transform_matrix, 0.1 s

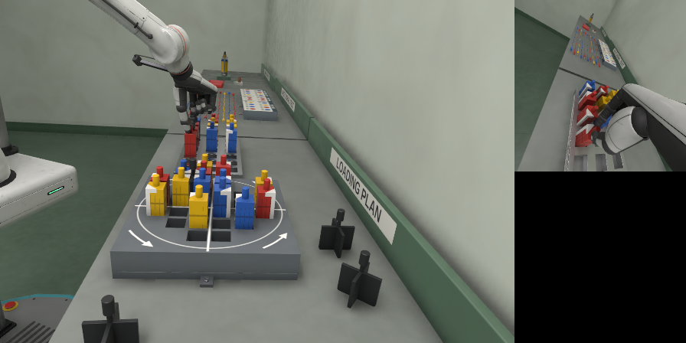R 345 493 136, -1 7 -100, 1 100 7, 0, tips 21 49 176, 23 78 178, 9 62 102, -14 57 91, -30 56 82. Camera 907 -492 443, -29 88 -37, 94 34 7
matrix: -1.000 0.010 -0.014 0.345 0.009 0.998 0.068 0.493 0.015 0.068 -0.998 0.136; gripper: 0.000; thumb: 0.021 0.049 0.176; index: 0.023 0.078 0.178; middle: 0.009 0.062 0.102; ring: -0.014 0.057 0.091; little: -0.030 0.056 0.082

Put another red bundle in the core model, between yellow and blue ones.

matrix: -1.000 0.010 -0.014 0.345 0.009 0.998 0.069 0.492 0.015 0.069 -0.998 0.138; thumb: 0.023 0.065 0.172; index: 0.025 0.062 0.172; middle: 0.009 0.062 0.097; ring: -0.014 0.057 0.087; little: -0.029 0.057 0.078
